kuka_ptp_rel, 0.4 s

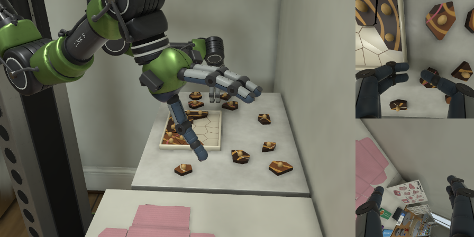R joints 1 34 92 0 -108 -1, 775 -233 417, 85 -1 -53, 53 1 85, 126, tips 0 -75 146, 12 74 147, -12 74 147. L joints 38 -1 87 -37 -76 -100, 350 506 51, 2 -3 -100, -37 93 -4, 21, tips 0 19 129, 12 -18 131, -12 -18 131. Torso joints 796. Base. Camera 1006 -660 687, -52 71 -47, 82 57 -4

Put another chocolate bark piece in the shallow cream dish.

R: PTP_REL {A1 0.04, A2 -0.11, A3 0.27, A4 0.03, A5 -0.12, A6 -0.02}
L: PTP_REL {A1 2.90, A2 10.24, A3 -14.10, A4 -0.55, A5 -3.86, A6 10.60}
L: GRIP(20.8)
